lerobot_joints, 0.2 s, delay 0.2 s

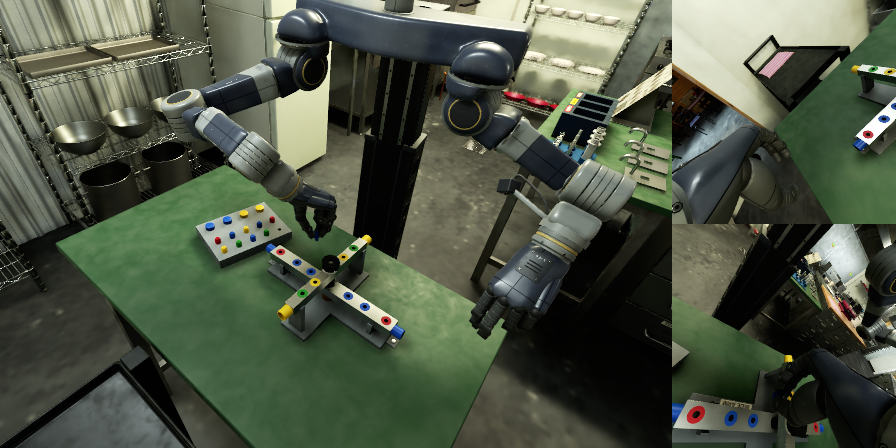R joints 24 75 -84 90 113 -85 -90, 355 2 998, 6 15 -99, -88 47 2, 5, tips 16 36 124, 24 56 125, 6 55 125, -10 43 56, -22 42 51. L joints 87 68 -67 104 80 -80 -11, 442 377 1058, 0 -1 -100, -94 35 -1, 37, tips 15 -21 125, 23 -72 125, 6 -73 125, -10 -40 66, -21 -39 60. Torso joints 625. Base. Camera 881 301 1527, -69 -33 -64, -48 88 6
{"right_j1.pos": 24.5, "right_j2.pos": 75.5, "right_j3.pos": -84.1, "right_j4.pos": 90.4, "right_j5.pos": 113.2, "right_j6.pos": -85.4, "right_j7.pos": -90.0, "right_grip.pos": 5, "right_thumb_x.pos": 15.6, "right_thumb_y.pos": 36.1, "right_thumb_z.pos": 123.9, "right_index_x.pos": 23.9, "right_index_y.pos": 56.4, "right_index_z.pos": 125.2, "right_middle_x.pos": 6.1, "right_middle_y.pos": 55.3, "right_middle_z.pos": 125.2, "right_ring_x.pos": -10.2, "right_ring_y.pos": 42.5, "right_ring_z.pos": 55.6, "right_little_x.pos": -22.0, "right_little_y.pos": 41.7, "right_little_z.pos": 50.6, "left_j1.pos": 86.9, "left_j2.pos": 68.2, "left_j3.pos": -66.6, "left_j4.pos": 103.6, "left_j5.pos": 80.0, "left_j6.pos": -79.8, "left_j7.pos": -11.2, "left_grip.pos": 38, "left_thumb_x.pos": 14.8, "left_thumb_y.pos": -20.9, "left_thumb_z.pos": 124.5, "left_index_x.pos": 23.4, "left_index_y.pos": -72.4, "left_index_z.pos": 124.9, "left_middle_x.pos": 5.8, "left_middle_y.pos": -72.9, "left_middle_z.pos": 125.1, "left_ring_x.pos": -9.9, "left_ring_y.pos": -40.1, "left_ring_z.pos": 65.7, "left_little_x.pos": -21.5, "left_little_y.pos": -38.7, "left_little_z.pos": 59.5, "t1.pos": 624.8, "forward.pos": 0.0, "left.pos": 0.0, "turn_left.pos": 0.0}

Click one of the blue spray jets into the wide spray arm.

{"right_j1.pos": 4.7, "right_j2.pos": 76.9, "right_j3.pos": -80.6, "right_j4.pos": 67.2, "right_j5.pos": 115.4, "right_j6.pos": -90.6, "right_j7.pos": -108.4, "right_grip.pos": 0, "right_thumb_x.pos": 17.6, "right_thumb_y.pos": 56.9, "right_thumb_z.pos": 115.9, "right_index_x.pos": 21.5, "right_index_y.pos": 44.9, "right_index_z.pos": 120.4, "right_middle_x.pos": 5.6, "right_middle_y.pos": 45.8, "right_middle_z.pos": 120.6, "right_ring_x.pos": -10.6, "right_ring_y.pos": 42.2, "right_ring_z.pos": 56.0, "right_little_x.pos": -21.5, "right_little_y.pos": 41.5, "right_little_z.pos": 50.7, "left_j1.pos": 87.0, "left_j2.pos": 68.1, "left_j3.pos": -66.6, "left_j4.pos": 103.7, "left_j5.pos": 79.9, "left_j6.pos": -79.8, "left_j7.pos": -11.2, "left_grip.pos": 38, "left_thumb_x.pos": 14.8, "left_thumb_y.pos": -20.3, "left_thumb_z.pos": 124.5, "left_index_x.pos": 23.4, "left_index_y.pos": -72.4, "left_index_z.pos": 124.9, "left_middle_x.pos": 5.7, "left_middle_y.pos": -73.0, "left_middle_z.pos": 125.1, "left_ring_x.pos": -9.9, "left_ring_y.pos": -40.0, "left_ring_z.pos": 65.4, "left_little_x.pos": -21.2, "left_little_y.pos": -38.7, "left_little_z.pos": 59.5, "t1.pos": 625.6, "forward.pos": -0.1, "left.pos": 0.0, "turn_left.pos": 0.0}
